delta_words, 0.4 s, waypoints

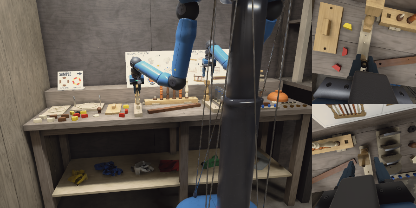R 391 248 1647, -2 98 20, 100 0 10, 53. L -139 322 1462, -4 91 41, 99 0 10, 19. Base. Camera 478, -1 27 96, 100 3 0

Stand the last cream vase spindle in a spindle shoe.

R right 0 L right 2 up 26 away 4 tipaway 0 close 19 B500500500
